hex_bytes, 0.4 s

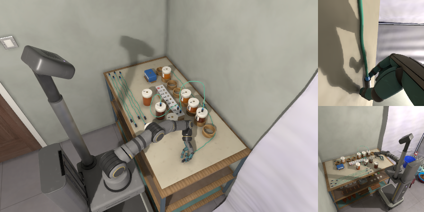R 168 1168 633, -50 72 -48, 65 -6 -76, 14, tips 11 21 104, 12 59 106, 5 36 62. Base. Camera 1187, 0 73 68, 100 0 0

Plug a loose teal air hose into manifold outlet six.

800800800800800800F0C8018548057FE7867FF800800800800800800
